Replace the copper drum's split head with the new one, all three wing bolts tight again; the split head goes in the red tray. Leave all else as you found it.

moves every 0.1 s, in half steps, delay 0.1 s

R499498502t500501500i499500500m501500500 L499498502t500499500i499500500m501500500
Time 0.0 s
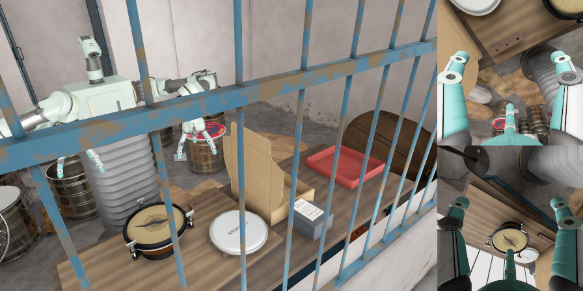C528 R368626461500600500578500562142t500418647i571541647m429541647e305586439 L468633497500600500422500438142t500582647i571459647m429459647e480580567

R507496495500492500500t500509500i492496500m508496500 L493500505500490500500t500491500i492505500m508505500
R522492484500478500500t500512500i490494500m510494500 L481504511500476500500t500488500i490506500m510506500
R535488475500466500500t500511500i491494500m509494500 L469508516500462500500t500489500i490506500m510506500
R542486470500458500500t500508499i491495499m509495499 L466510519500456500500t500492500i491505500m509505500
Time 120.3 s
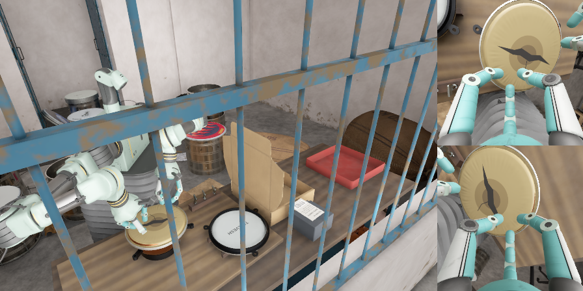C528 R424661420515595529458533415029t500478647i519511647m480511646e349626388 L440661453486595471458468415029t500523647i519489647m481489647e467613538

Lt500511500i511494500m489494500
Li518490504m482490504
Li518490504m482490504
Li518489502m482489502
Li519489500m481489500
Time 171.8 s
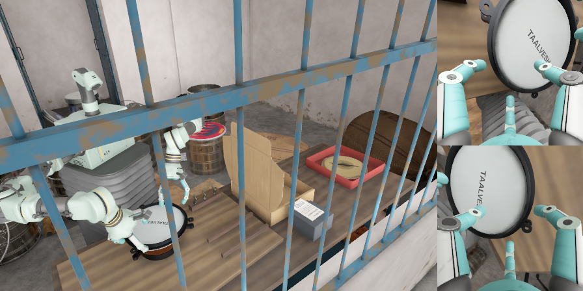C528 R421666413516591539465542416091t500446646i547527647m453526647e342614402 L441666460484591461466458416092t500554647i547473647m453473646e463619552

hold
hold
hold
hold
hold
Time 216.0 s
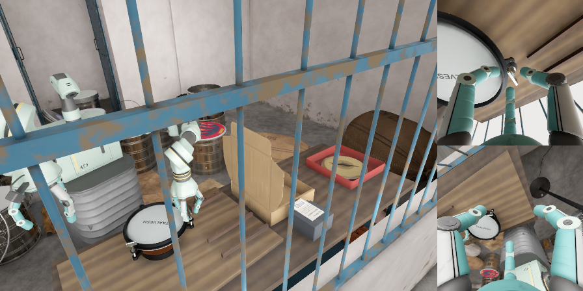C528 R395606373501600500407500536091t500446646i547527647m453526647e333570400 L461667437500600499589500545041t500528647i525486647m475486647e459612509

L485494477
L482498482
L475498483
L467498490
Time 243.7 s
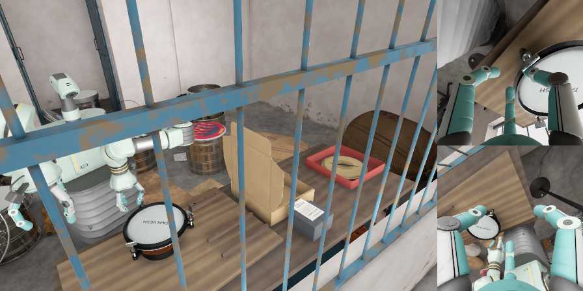C528 R394606373501600500407500536091t500446646i547527647m453526647e333570400 L401667457500600500594500534042t500530647i524486646m476485647e454615501

L493498544t500495498
L510498543t500497499
L524498537
L536500523t500502501
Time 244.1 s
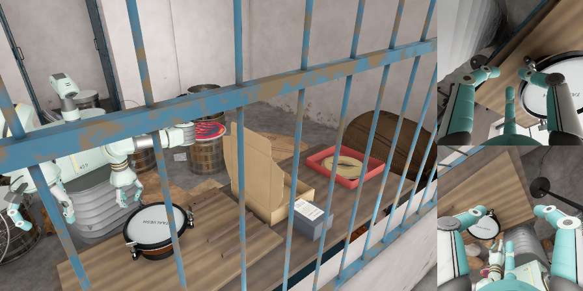C528 R394605374501600500407501536091t500446646i547527647m453526647e333570400 L402667463500600500594500534037t500523645i524486646m476485647e457616505

L538500508t500504502
L537500494t500506502
L531500480t500507503
L521498468t500507502
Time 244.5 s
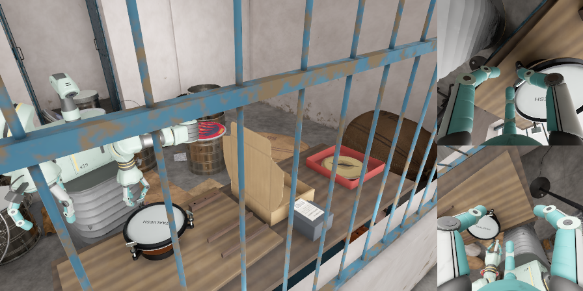C528 R394606374501600500407500536091t500446646i547527647m453526647e333571400 L408667462499600501594500534040t500527646i524486646m476485647e459616509

L507498463t500506502
L492498462498502499500
L478498469t500501500
L465498480t500499499
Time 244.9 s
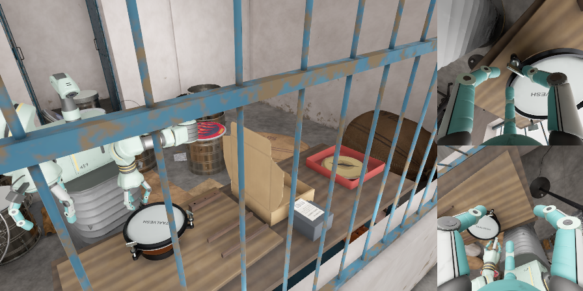C528 R395606374500600500407500536091t500446646i547527647m453526647e333571400 L407667456500600500594500534045t500534648i524486646m476485647e457615505

L461498493t500497499
L461498510t500495499
L467498521t500493498
L476498535t500492498
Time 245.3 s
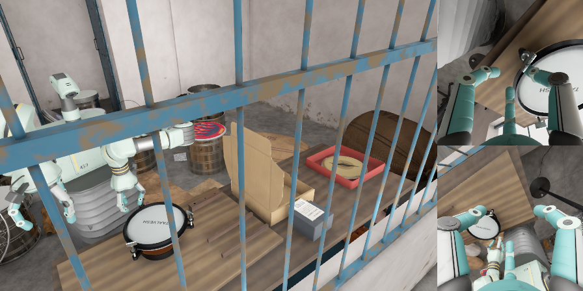C528 R394606373501600500407500536091t500446646i547527647m453526647e333570400 L401667457500600500594500533043t500531647i524486646m476485647e455615501

L488498541t500493498
L504498545
L518498539
L530498529
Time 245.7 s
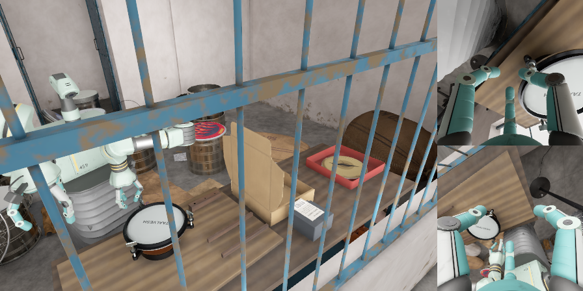C528 R394605374501600500407501536091t500446646i547527647m453526647e333570400 L402667463500600500594500533038t500524645i524486646m476485647e457616504

L536500514t500503501
L538500499t500504502
L534500486t500506502
L524498474500502500500t500507502
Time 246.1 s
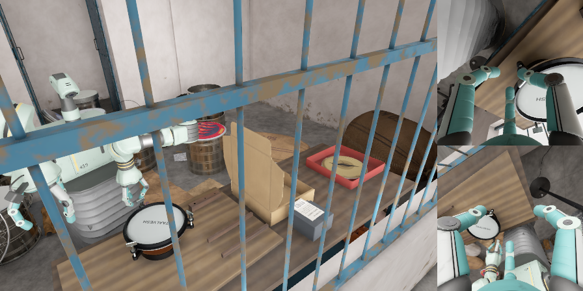C528 R394606374501600500407501536091t500446646i547527647m453526647e333570400 L407667463500600500594500533038t500525646i524486646m476485647e459616509

L513498466t500507502
L501498467
L495498475
L501502494
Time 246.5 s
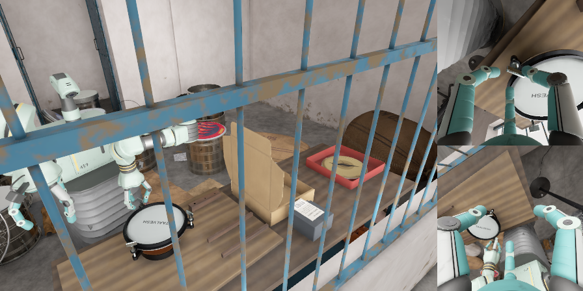C528 R395606374500600500407500536091t500446646i547527647m453526647e333571400 L408668458500600500595500533044t500533648i524486646m476485647e458615507

L510504507t500498499
L518510518t500497499
L517510520t500497499
hold
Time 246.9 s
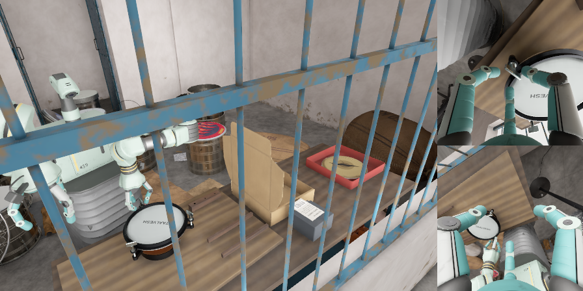C528 R394606374501600500407500536091t500446646i547527647m453526647e333570400 L411669460500600500595500532042t500530647i524486646m476485647e459616509

hold
Lt500499500
L499498502
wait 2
Lt500494500i496503500m505503500
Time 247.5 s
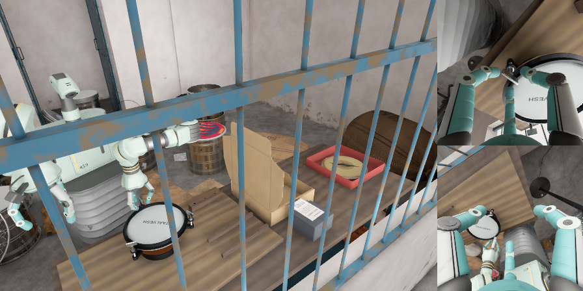C528 R394606374501600500407500536091t500446646i547527647m453526647e333570400 L411670460500600500595500532041t500529647i524486646m476485647e460616510

Lt500488500i490506500m510506500
Lt500491500i492505500m508505500
Lt500488495i485509493m515509493
Lt500475486i470517480m530518479
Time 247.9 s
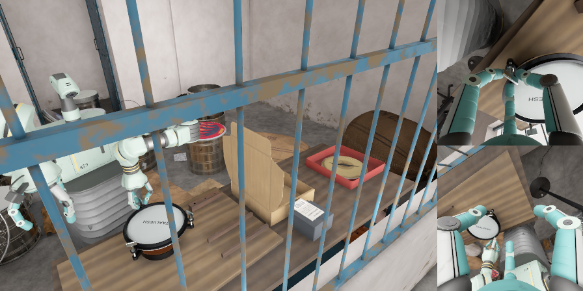C528 R394606374501600500407500536091t500446646i547527647m453526647e333570400 L411670460500600500595500532019t500518646i515491646m485491646e460616510

Lt500468478i463521467m537522466
L499498502500504500500t500473483i474517478m526515478
L496496503500518500500t500476485i478515481m521512483
L496496503498534499500t500482490i485512489m515509490
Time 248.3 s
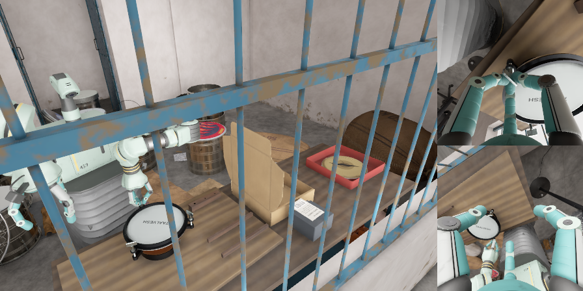C528 R394606374501600500407500536091t500446646i547527647m453526647e333570400 L411670460500600500595500530001t500513644i505494640m496498639e460616510

L494498504498544499500t500488494i491508494m509505495
L493498505500548500500i492508494m508505495
L495498506501548498500t500491496i495506497m505502498
L495498506500548500500t500491496i496505498m504502498
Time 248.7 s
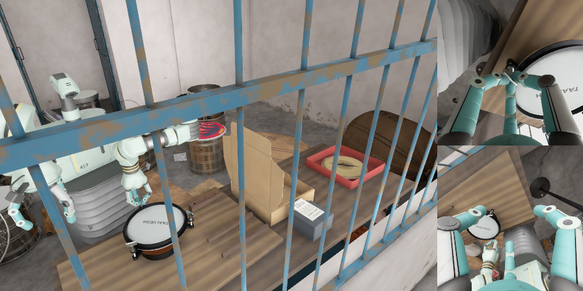C528 R395606374501600500407500536091t500446646i547527647m453526647e333570400 L410669460500600500600500500002t500514645i505494641m495498641e460614510

L494498508500548500500m504501498
L495500509500548500500m505501498
L495500509500548500500t500493497i499503499m502500500
L495500509500548500500t500495498i502501501m499498502
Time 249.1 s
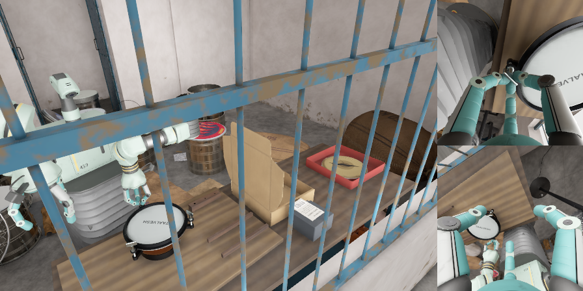C528 R394606374501600500407500536091t500446646i547527647m453526647e333570400 L410669461500600500597500476003t500514645i505495642m494498641e459612510

L495500509500548500500t500497499i504500502m497497503
L498500508500548500500t500498500i505499503m496496503
L498500508500546500500t500499500i505499503
L496500507500546500500i505499502m497497501
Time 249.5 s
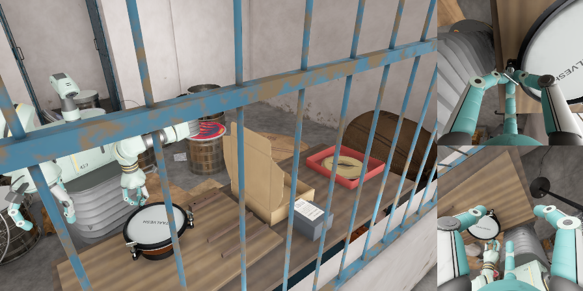C528 R394606374501600500407500536091t500446646i547527647m453526647e333570400 L410670462500600500585500447010t500516647i509493645m490495644e459610511

L496498507500548500500t500499499i504499501m497498501
L497498505500548500500
L499498506500548500500i503500501m498499501
L499500506500548500500
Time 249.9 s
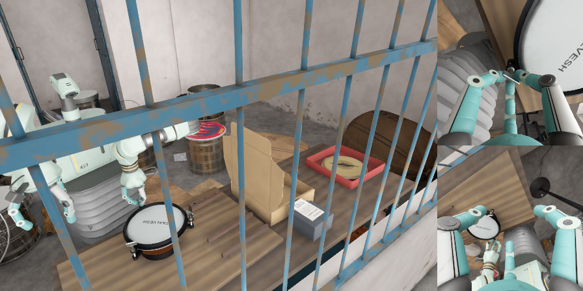C528 R394606374501600500407500536091t500446646i547527647m453526647e333570400 L410670462500600500567500426014t500517646i512492645m488493645e459608511

L499498506500548500500t500495498i498503499m503502499
L499498506500548500500t500493497i496504497m506503497
L499498506500548500500i496504498
L499498506500548500500t500495498i498503499m502501499
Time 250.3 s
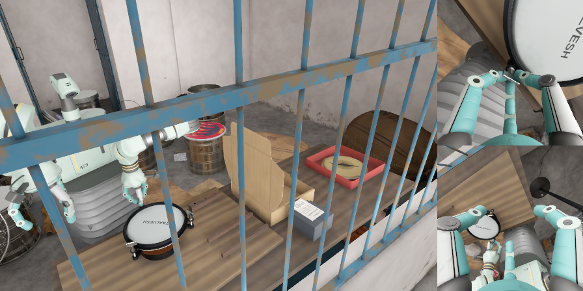C528 R395606374501600500407500536091t500446646i547527647m453526647e333570400 L410670463500600500543500410009t500516646i509492644m493495643e459606512

L499498506500548500500i500502500
L499498506500548500500t500496499i501502500m498499501
L499498506500548500500t500497499i502501500m497499501
L501498507500548500500t500497499i503501501m496498502
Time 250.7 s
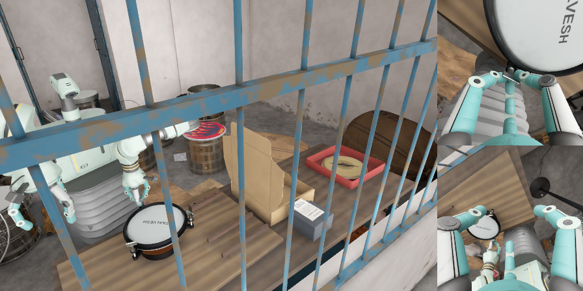C528 R394606374501600500407500536091t500446646i547527647m453526647e333570400 L410670463500600500517500401011t500517646i509492644m491495644e459604512

L502498505500548500500t500498499i504501501
L502498505500548500500
L502498505500548500500i505501502m498499501
L502498505500548500500i504501501
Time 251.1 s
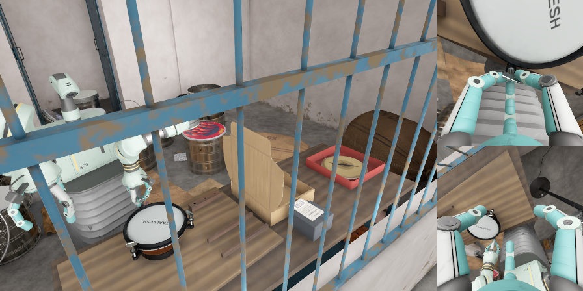C528 R394606374501600500407500536091t500446646i547527647m453526647e333570400 L410670464500600500489500401014t500518647i509491645m488493645e459602513

L502498505500548500500t500496499m500500499
L502500505500548500500i503502501
L500500504500548500500t500495498i502503500m502501499
L502500505500548500500t500494498i501504500m503501500
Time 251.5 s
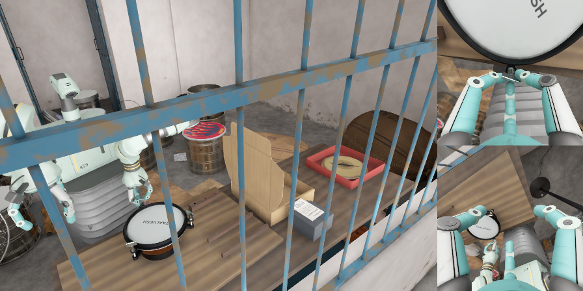C528 R394606374501600500407500536091t500446646i547527647m453526647e333570400 L411670464500600499462500408014t500518647i508490644m489493645e459600514

L502498505500548500500m502501500
L502498505500544500500i503504500
L500498504500536500500t500495498m499500500
L500500504503526499500t500496498i505503501m498499500
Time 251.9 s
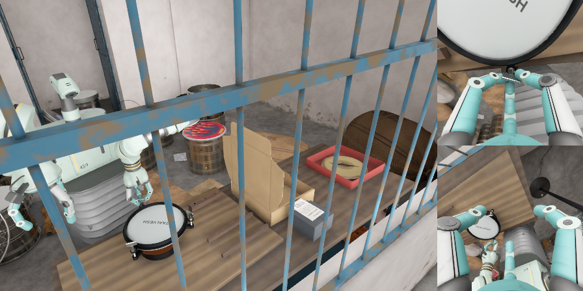C528 R394606374501600500407500536091t500446646i547527647m453526647e333570400 L411670464500600499442499418013t500519647i507489644m490494645e459599515

L500500504503520499500i506503502m498499501
L500500504503518499500t500496499m498499501
L500498504500516500500t500495498i505504501m500500501
L498500504500514500500t500493498i504505500m502501499
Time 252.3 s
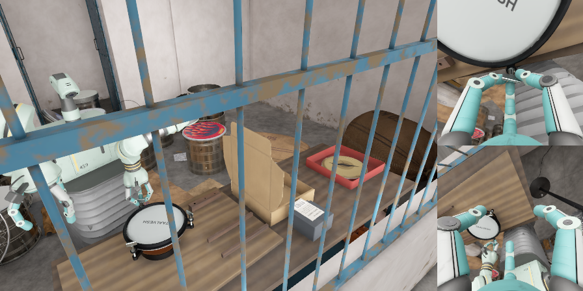C528 R394606374501600500407500536091t500446646i547527647m453526647e333570400 L412669464500600500433500426015t500519647i507488644m488493646e459598514

L498500504500510500500t500494498i505505501m501501499
Lt500495498i506504501
Li507504502m498499501
Lt500496499
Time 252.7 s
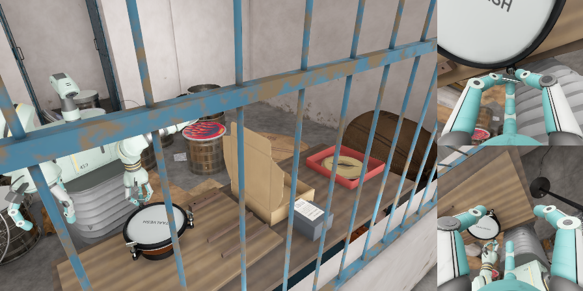C528 R394606374501600500407500536091t500446646i547527647m453526647e333570400 L412669464500600500431500428016t500519647i507488644m488493646e459598514

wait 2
L500500504500510500500
L500500504500522500500
L500500504500532500500
L500500504500538500500i508504501m499499500
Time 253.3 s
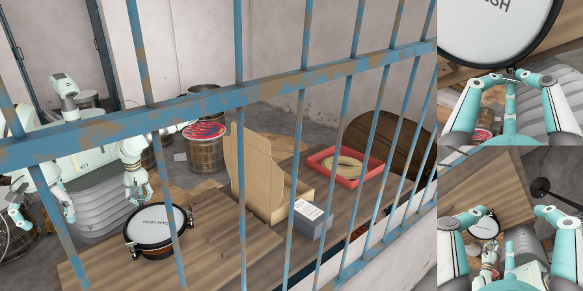C528 R394606374501600500407500536091t500446646i547527647m453526647e333570400 L412669464500600500426500432016t500520648i507488644m488493646e459598515

L500500504500538500500i508504502
L500500504501538498500
L500500504503530499500
hold
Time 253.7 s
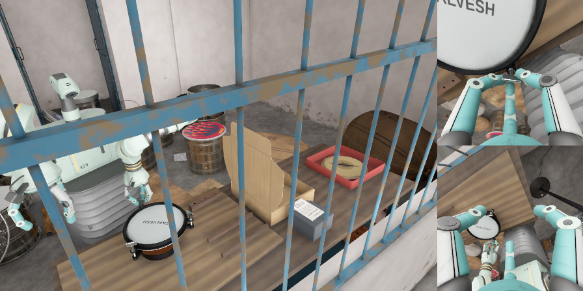C528 R394606374501600500407500536091t500446646i547527647m453526647e333570400 L412669463500600499414500449018t500520648i506486644m487492646e458597515

hold
L499500506500504500500
hold
hold
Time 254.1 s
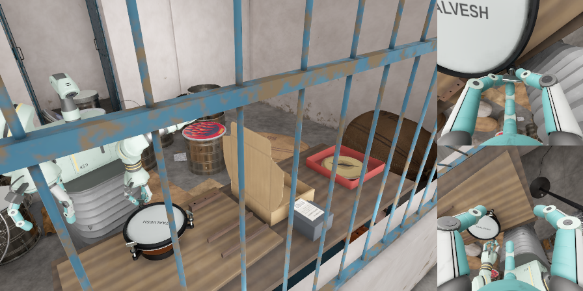C528 R394606373501600500407500536091t500446646i547527647m453526647e333570400 L412669463500600500411500454018t500520648i506486644m487492646e458596515

L496500507500486500500
L494500508502470501500
L492500507502456501500
L490500506502452501500t500496498
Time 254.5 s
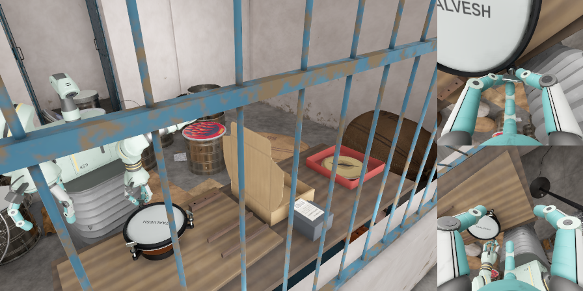C528 R394606374501600500407500536091t500446646i547527647m453526647e333570400 L412669463500600500416500445018t500520648i508486645m487492646e458597515

L490500506500450500500
L491500504500452500500t500496498
L492500503500466500500t500494498i499506499m503502499
Lt500491496i494508496m507504496
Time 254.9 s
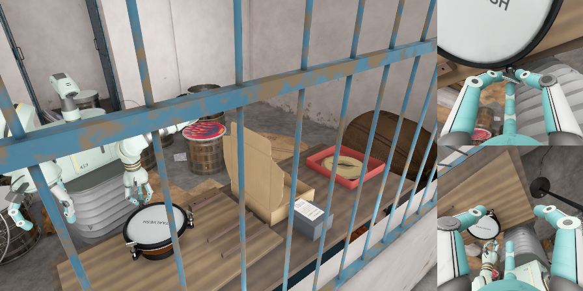C528 R395606374501600500407500536091t500446646i547527647m453526647e333570400 L411670464500600500435500424018t500518647i513489646m487492646e459599514

Lt500491496i492508495m509505495
L498498504t500493497i495506497m505503498
Lt500495498i500504499m500500501
Lt500497499i503503501m497498502
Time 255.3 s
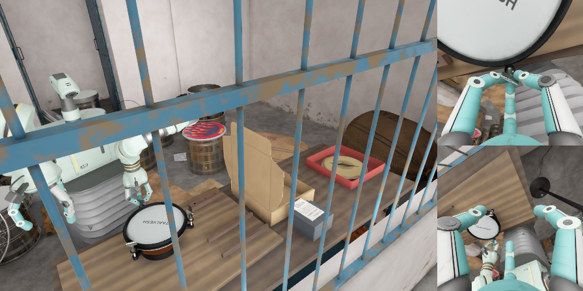C528 R394606374501600500407500536091t500446646i547527647m453526647e333570400 L411670464500600500438500421007t500516646i508491644m493496643e459599514

Lt500498499i504502501m496498502
Li504502501
L498488504t500499499i505501501m496498501
L498474504t500504500i509498502m492495502
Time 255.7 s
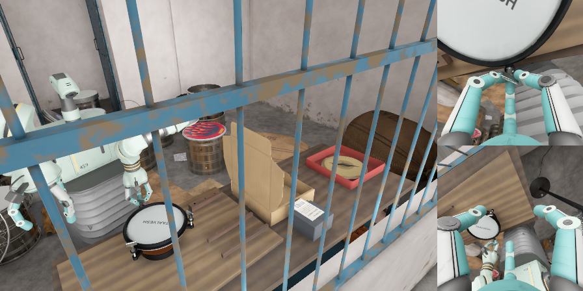C528 R394606374501600500407500536091t500446646i547527647m453526647e333570400 L411670464500600500438500421011t500517646i509491644m490494644e459599514

L502456501500492500500t500510500i514496502m487493502
L511444497500478500500t500510500i514496502m487492502
L523448489500458500500t500508500i512496501
L538464483500436500500i507498500m495497500
